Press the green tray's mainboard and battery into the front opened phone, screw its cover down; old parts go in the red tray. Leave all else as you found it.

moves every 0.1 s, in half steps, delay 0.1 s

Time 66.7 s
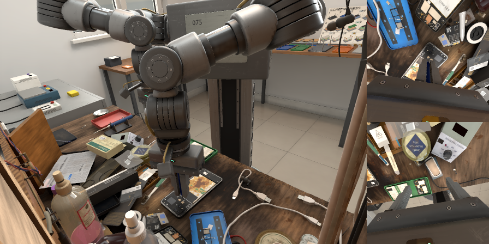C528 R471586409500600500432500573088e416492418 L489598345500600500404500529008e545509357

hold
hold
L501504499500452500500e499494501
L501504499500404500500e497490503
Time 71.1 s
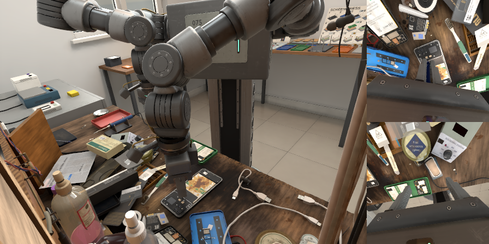C528 R471586409500600500432500573088e416492418 L489598345500600500497500600008e543499361

L500500500500618500500e501502499
L501500501500618500500e501502499
L500500500500612500500e499498501
L500502500500572500500
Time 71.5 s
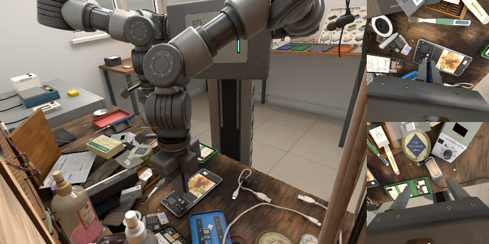C528 R471586409500600500432500573088e416492418 L489598345500600500572501569008e543499361

L500504500
L501504501
L500502500500500500500
hold
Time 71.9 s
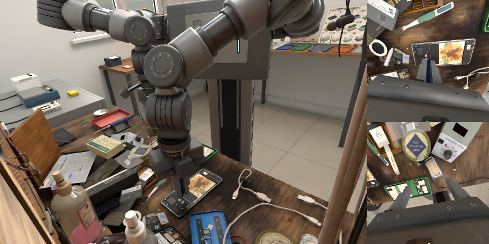C528 R471586409500600500432500573088e416492418 L489598345499600500590501543008e542498361

hold
hold
hold
hold
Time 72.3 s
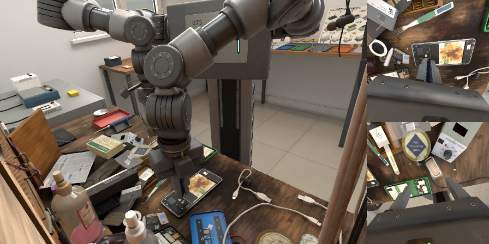C528 R471586409500600500432500573088e416492418 L489598345500600500591500543008e542498361

hold
L501502501500492500500
L501502501500484500500
L500504500500478500500
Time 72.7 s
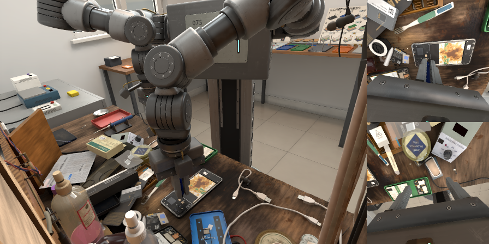C528 R471586409500600500432500573088e416492418 L489598345499600500590501544008e542498361

L500504500501470499500
L500504500500436500500
L500504500500400500500
L500504500501378501500
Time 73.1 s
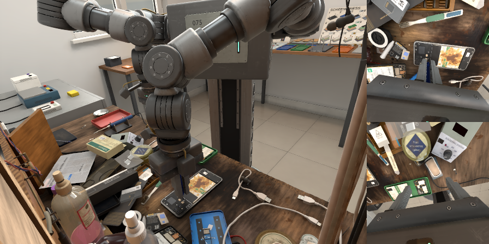C528 R471586409500600500432500573088e416492418 L489598345500600500575500566008e543500360

L500504500501374501500
L500504500500374500500
L500504500500372500500
L500504500500374500500e500520497
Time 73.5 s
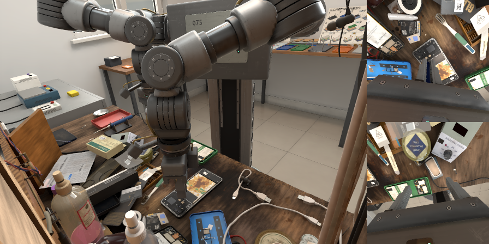C528 R471586409500600500432500573088e416492418 L489598345500600500487500599008e545508357

L500504500500374500500e500500500
L500504500500372500500e499496501
L501504499500372500500e500502500
L501504499500374500500e496504502
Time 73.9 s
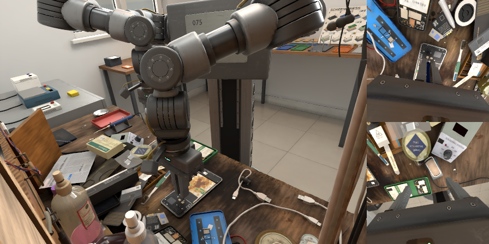C528 R471586409500600500432500573088e416492418 L489598345500600499421500561008e545508358

L501504499500374500500e496504502
L501504499500374500500e496506502
L501504499500372500500e500502500
L501504499500372500500e500500500
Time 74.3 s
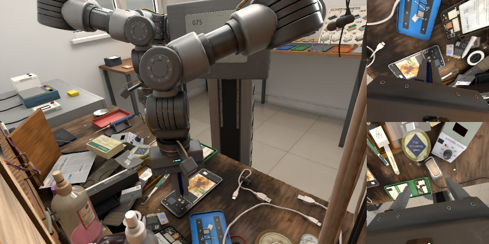C528 R471586409500600500432500573088e416492418 L489598345500600500403500478008e545509358

L503504500500372500500e500500500
L503504500501374499500e500502500
L503504500501374499500e500500500
L501504501501374499500e496504502
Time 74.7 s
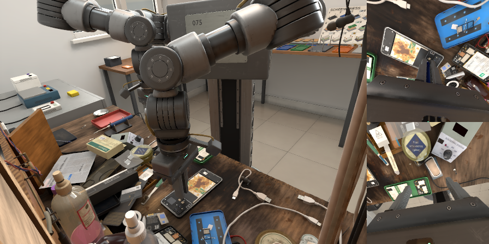C528 R471586409500600500432500573088e416492418 L489598345500600500457500410008e545508358

L501504501500374500500e501504499
L501504501500374500500e501506499
L501504501500380500500e501506499
L500504500501424499500
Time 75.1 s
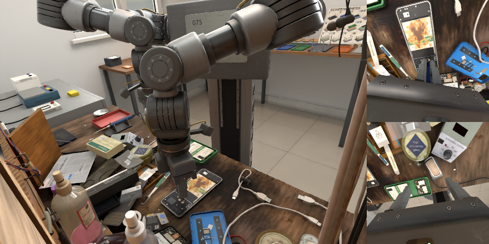C528 R471586409500600500432500573088e416492418 L489598345500600500543500410008e545508357

L500504500503468500500
hold
L501504501500498500500
hold
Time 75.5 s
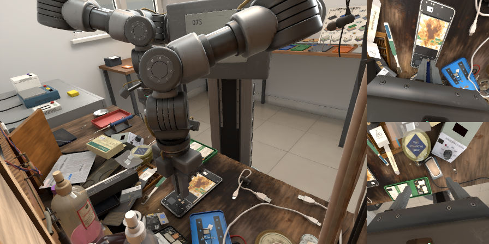C528 R471586409500600500432500573088e416492418 L489598345500600501571500429008e545509357

L501504501500500500500
hold
hold
L500500500
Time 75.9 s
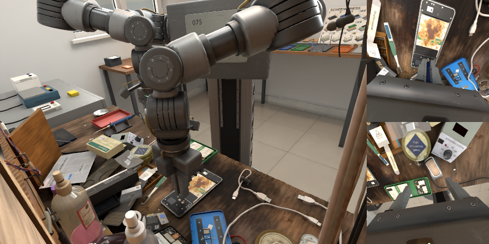C528 R471586409500600500432500573088e416492418 L489598345500600500571500429008e545509357

L500496500500508500500
L500496500500546500500
L501498499500590500500e493474507
L500498500500614500500
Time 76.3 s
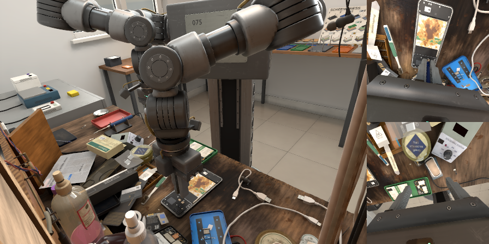C528 R471586409500600500432500573088e416492418 L489598345500600500562500421008e545508357

L500498500500618500500
L500500500500618500500
L500500500500618500500e491468513
L500498500500618500500
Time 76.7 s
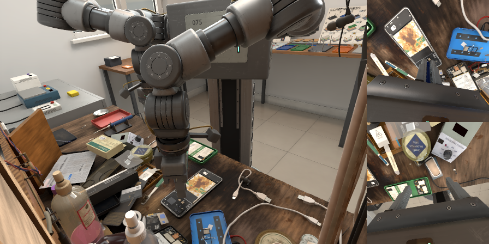C528 R471586409500600500432500573088e416492418 L489598345500600500484500401008e543503359

L501498501500618500500e496482507
L501500501500618500500e503496500
L501500499500618500500e503504497
L500500500500618500500e503504497
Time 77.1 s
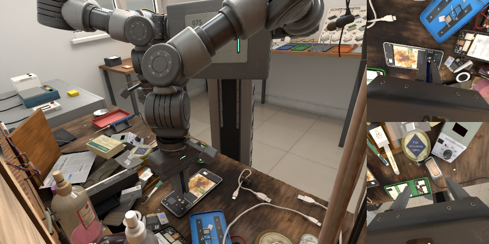C528 R471586409500600500432500573088e416492418 L489598345501600500416500446008e542499361

L500500500500618500500e501502499
L499500501500620500500
L500500500500618500500e501494501
L500498500500618500500e504506496
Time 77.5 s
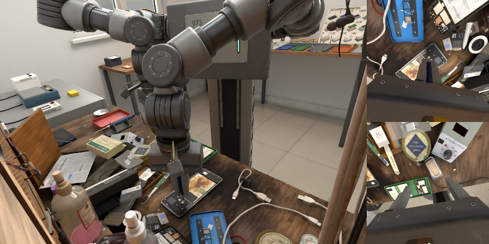C528 R471586409500600500432500573088e416492418 L489598345501600500407501537008e542498361

L500500500500618500500
L500500500500618500500e503496500
L500500500500620500500e504498498
L500500500500618500500e503504497
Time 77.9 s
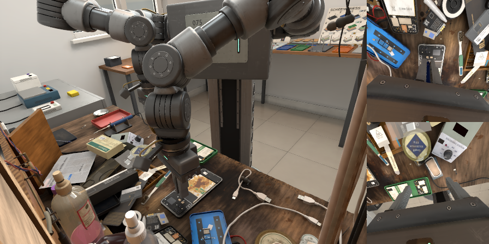C528 R471586409500600500432500573088e416492418 L489598345500600499457501590008e542498361

L500500500500618500500e500500500
L500500500500618500500e501502499
L500498500500616500500e501500499
L501500501500616500500e501500499
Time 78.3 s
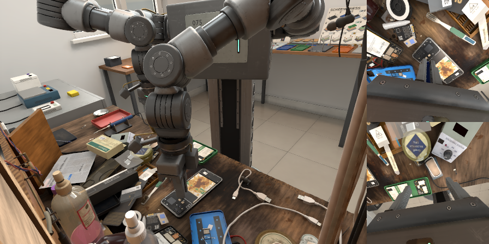C528 R471586409500600500432500573088e416492418 L489598345500600500548501588008e543499361

L501500501500610500500
L500504500500574500500
L500504500
L500504500
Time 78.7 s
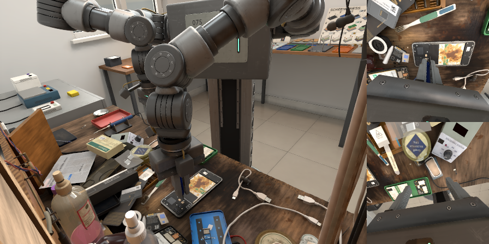C528 R471586409500600500432500573088e416492418 L489598345499600500590501544008e542497361

hold
hold
L500504500501492499500
L500504500501484499500
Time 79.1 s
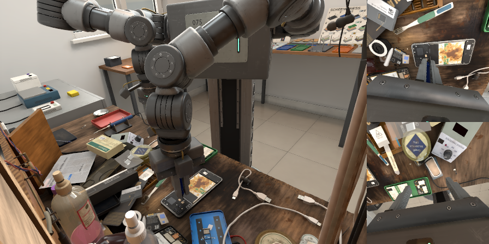C528 R471586409500600500432500573088e416492418 L489598345499600500590501543008e542497361

L500504500500478500500
L500506500500470500500
L500506500500436500500
L500506500500398500500
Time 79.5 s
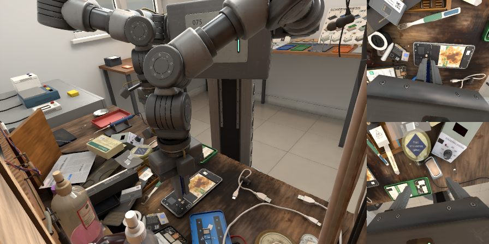C528 R471586409500600500432500573088e416492418 L489598345500600500581500559008e542498361

L500506500500378500500
L500506500500374500500
L500506500500372500500
L500506500499372501500
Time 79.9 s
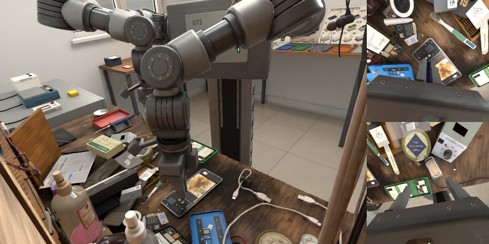C528 R471586409500600500432500573088e416492418 L489598345500600500510500600008e544504359

L500506500499372501500e507526493
L500506500500374500500e503512497
L500506500501372501500e501506499
L500506500500372500500e501506499
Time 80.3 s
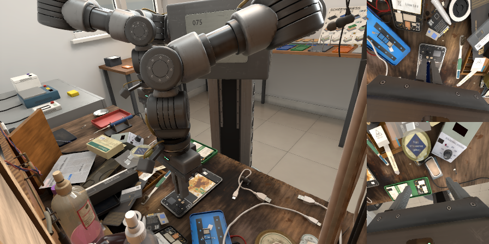C528 R471586409500600500432500573088e416492418 L489598345500600499429500570008e545508357

L501506499500374500500e500502500
L501506499500372500500e494502503
L501506499500372500500e494500503
L501506499501372499500e494502503
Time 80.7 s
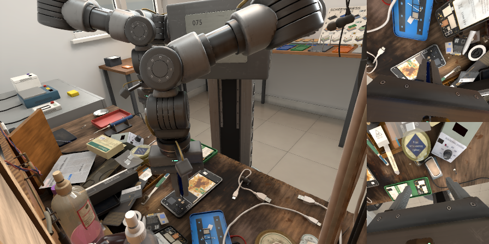C528 R471586409500600500432500573088e416492418 L489598345500600499401500488008e545508358

L503506500500372500500e500500500
L501506501500372500500e501506499
L501506501500374500500e501506499
L501506501501372499500e500502500
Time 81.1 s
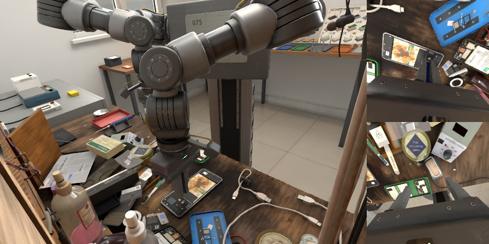C528 R471586409500600500432500573088e416492418 L489598345500600499447500415008e545508358

L501506501501372499500e500502500
L501506501501372499500e501506499
L501506501503374500500e501506499
L501506501501380501500
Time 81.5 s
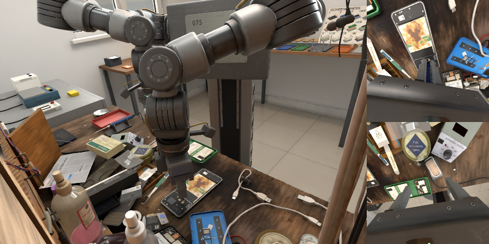C528 R471586409500600500432500573088e416492418 L489598345500600500532500405008e545508358

L501506501500422500500
L501506501501466499500
hold
hold
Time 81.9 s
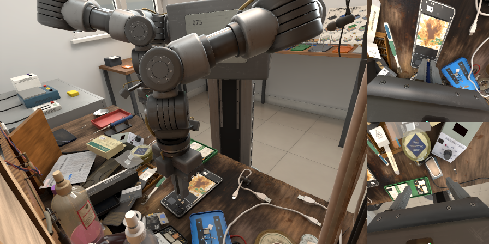C528 R471586409500600500432500573088e416492418 L489598345500600500571500429008e545510357

L501500501500500500500
L501496501500508500500
L500496500500546500500e496482504
L500498500500588500500
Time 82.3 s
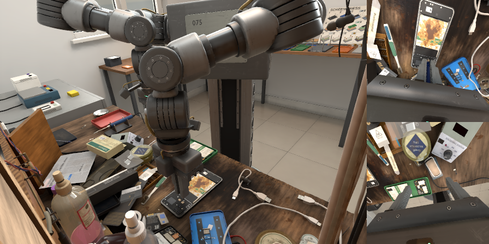C528 R471586409500600500432500573088e416492418 L489598345500600500567500426008e545510357

L500498500500614500500
L500498500500618500500e491470510
L500500500500618500500
L500500500500618500500
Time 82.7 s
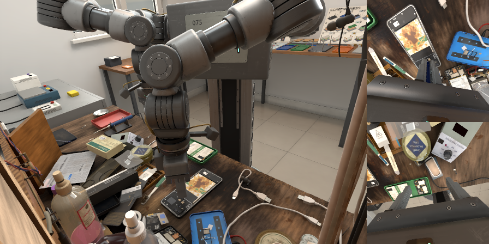C528 R471586409500600500432500573088e416492418 L489598345500600500495500400008e544505359

L501500501500618500500
L501498499500618500500
L500500500500618500500e496490504
L500500500500618500500e501502499
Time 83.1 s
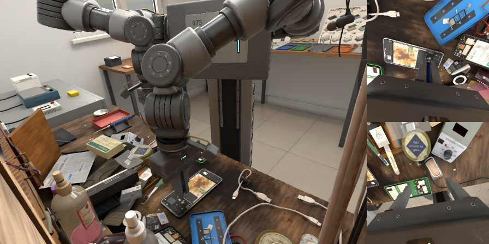C528 R471586409500600500432500573088e416492418 L489598345501600500422500438008e542499361

L500500500500618500500
L500500500500618500500e499498501
L500498500500618500500e501502499
L500500500500618500500e507504495
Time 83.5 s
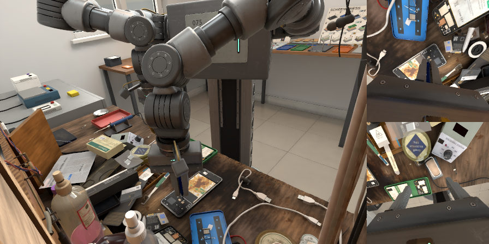C528 R471586409500600500432500573088e416492418 L489598345501600500401501516008e542498361

L500500500500620500500e503496500
L501500501500618500500e500498500
L500498500500618500500e504498498
L500500500500618500500e503504497
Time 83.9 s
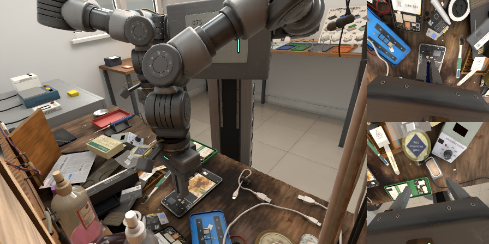C528 R471586409500600500432500573088e416492418 L489598345500600499447501585008e542499361

L500500500500618500500
L500500500500618500500e500498500
L500500500500620500500e501502499
L500500500500618500500e503506497
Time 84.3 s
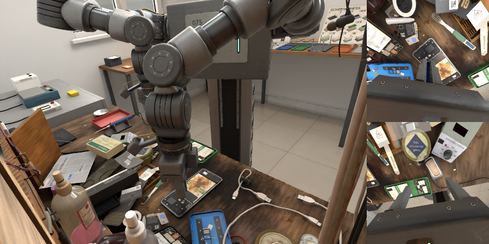C528 R471586409500600500432500573088e416492418 L489598345500600500528501596008e542498361

L500500500500618500500e499498501
L501500501500610500500e500498500
L501502501500572500500
L500504500500528500500
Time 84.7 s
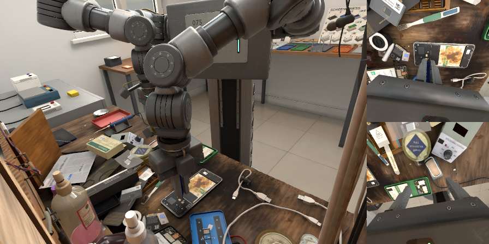C528 R471586409500600500432500573088e416492418 L489598345499600500588501548008e543498361

L500504500
hold
hold
hold
L499504501501492499500
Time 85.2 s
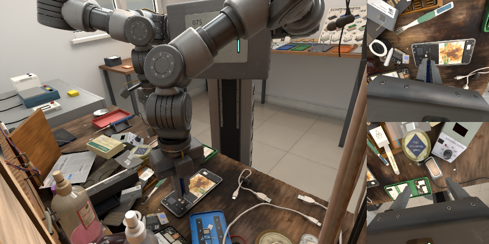C528 R471586409500600500432500573088e416492418 L489598345499600500591501543008e543498361

L499504501501484499500
L499506501500478500500
L500506500501470501500
L500506500501442501500
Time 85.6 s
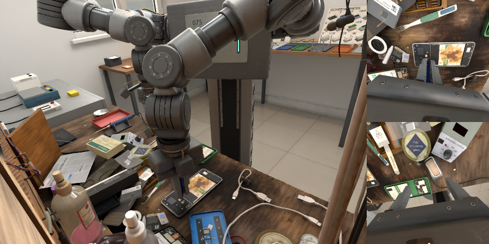C528 R471586409500600500432500573088e416492418 L489598345500600500585500553008e542499361

L500506500500410500500
L500506500500392500500
L500506500500388500500
L500506500500386500500
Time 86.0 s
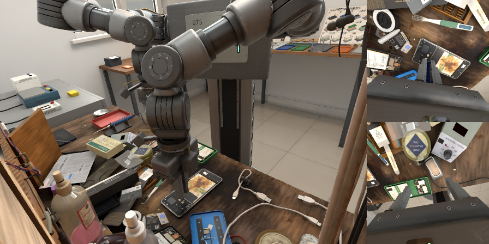C528 R471586409500600500432500573088e416492418 L489598345500600500538500592008e544504359

L500506500500388500500
L500506500500386500500
L500506500500386500500e503512497
L500506500500386500500e500502500
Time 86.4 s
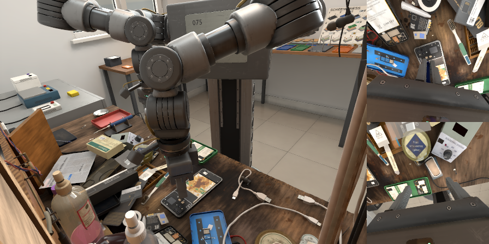C528 R471586409500600500432500573088e416492418 L489598345500600500471500596008e545509358

L500506500500386500500e500500500
L500506500500386500500e501506499
L500506500500394500500e500500500
L501506499500432500500
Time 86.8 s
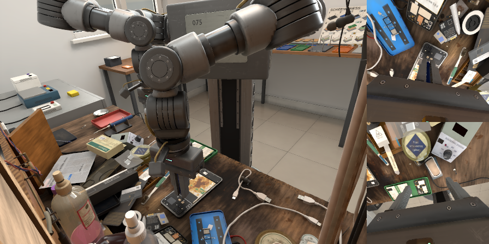C528 R471586409500600500432500573088e416492418 L489598345500600500411500546008e545509358

L501506499500472500500
hold
hold
L500506500500452500500e500502500
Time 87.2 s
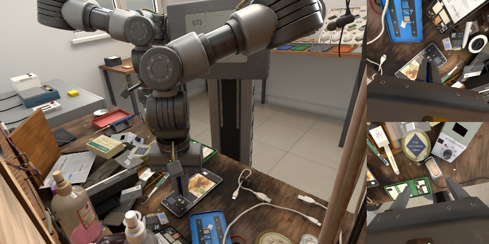C528 R471586409500600500432500573088e416492418 L489598345500600500402500517008e545508358

L500506500500406500500e496506502
L500506500500382500500e496506502
L500506500500380500500e500500500
L503506500500380500500e500500500
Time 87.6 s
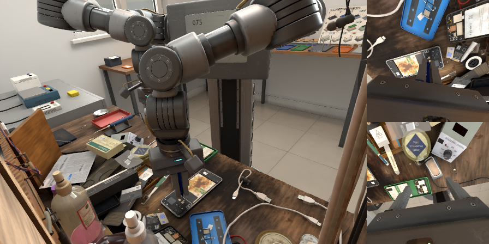C528 R471586409500600500432500573088e416492418 L488598345500600500406500467008e545509358

L503506500501380499500e500502500
L503506500501380499500e500502500
L501506501501380499500e501506499
L501506501500380500500e501506499
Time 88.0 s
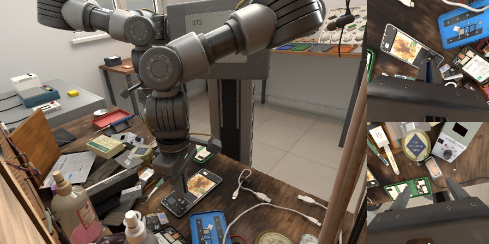C528 R471586409500600500432500573088e416492418 L488598345500600500463500407008e545508358

L501506501500378500500e501504499
L501506501501380499500e501506499
L501506501503388500500e501506499
L501506501503426500500
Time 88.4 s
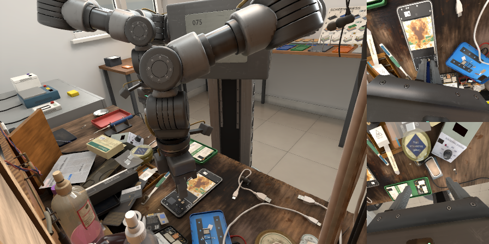C528 R471586409500600500432500573088e416492418 L488598345500600500553500415008e545509358

L501506501500470500500
L501506501500492500500
hold
hold
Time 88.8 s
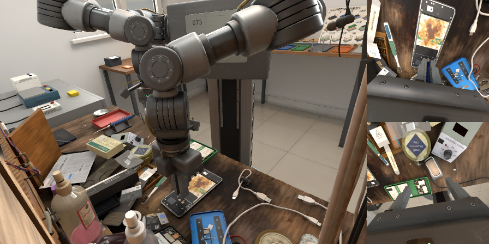C528 R471586409500600500432500573088e416492418 L488598345500600500571500429008e545509357

L501502501
L501496501501508499500
L500496500501546499500e495480506
L500498500500588500500
